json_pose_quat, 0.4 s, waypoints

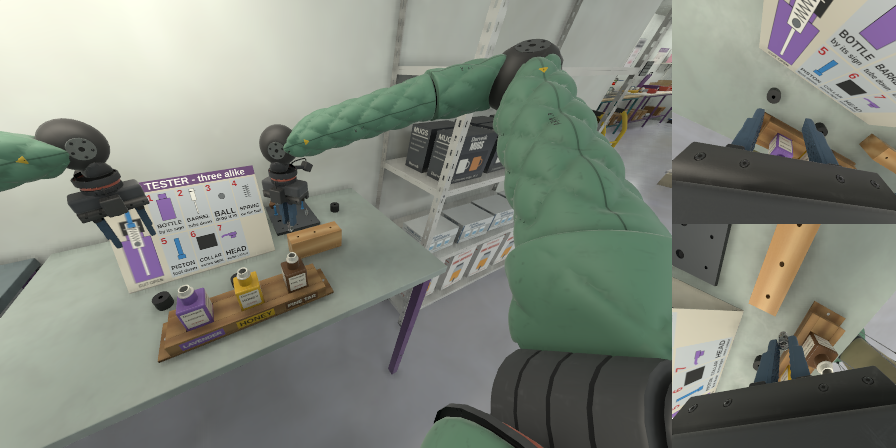R 671 -151 182, 1 0 -100, -76 -65 -1, 14. L 720 204 212, 0 0 -100, 34 -94 0, 54. Base. Camera 143 -38 540, 73 -36 -58, -44 -90 0
{"right": {"position": [0.671, -0.151, 0.182], "rotation": [0.003, -0.908, 0.419, -0.002], "gripper": 0.014}, "left": {"position": [0.720, 0.204, 0.212], "rotation": [0.001, -0.985, -0.175, 0.002], "gripper": 0.054}, "base": [0.000, 0.000, 0.000]}

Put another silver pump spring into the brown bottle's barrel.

{"right": {"position": [0.578, -0.125, 0.200], "rotation": [0.002, -0.908, 0.419, 0.002], "gripper": 0.011}, "left": {"position": [0.719, 0.204, 0.212]}}
